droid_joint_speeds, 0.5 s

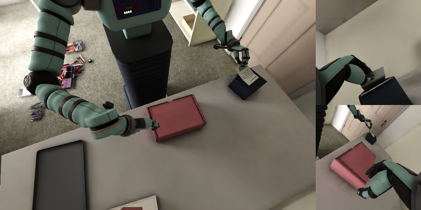R joints 53 45 -38 90 112 -86 -16, 507 -134 935, 0 0 -100, 14 99 0, 42, tips 13 12 104, 18 67 105, 4 67 105. L joints -27 33 12 105 -6 34 40, 368 420 903, 87 -26 -41, -45 -13 -88, 0, tips 13 -38 103, 17 -45 105, 4 -45 105. Torso joints 270. Base. Camera 656 -141 1473, -38 15 -91, 36 93 0

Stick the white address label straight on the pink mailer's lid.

[0.00, 0.00, 0.00, -0.01, 0.00, 0.00, 0.00, 0.48, 0.000, 0.000, 0.000, 0.000, 0.000, 0.000, 0.000, 0.000, 0.000, -0.23, 0.42, 0.22, 0.46, 0.38, -0.63, 0.49, 1.00, 0.000, 0.000, 0.000, 0.000, 0.003, -0.002, 0.000, 0.000, 0.000, 0.000, 0.000, 0.000, 0.000]
